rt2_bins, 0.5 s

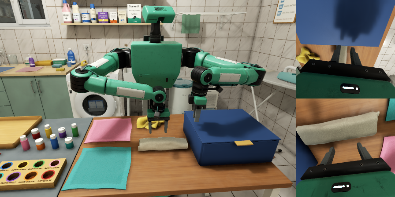R 475 -20 873, -1 0 -100, 1 -100 0, 70. L 542 155 983, -2 -1 -100, 99 -13 -2, 30. Base. Camera 1259 -113 1391, -92 5 -39, 6 100 0

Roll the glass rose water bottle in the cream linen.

0 154 128 122 128 128 128 93 128 128 128 128 128 128 186 128 128 128
